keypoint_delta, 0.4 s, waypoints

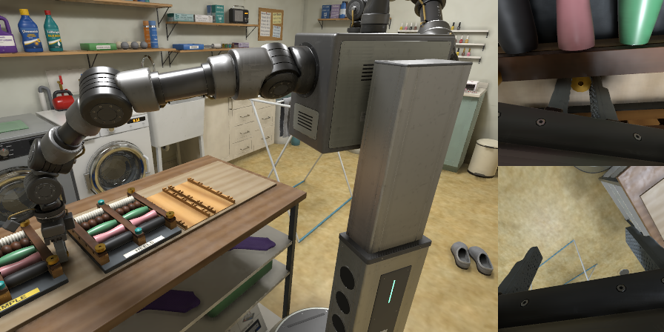R 379 129 1166, 0 100 0, -93 0 -36, 110. L -503 556 665, 0 100 0, -52 0 86, 23. Base. Camera 582, 0 40 92, 100 -1 0

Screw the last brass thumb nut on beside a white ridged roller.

R500500500 L500466501510500477491500521 B500500500
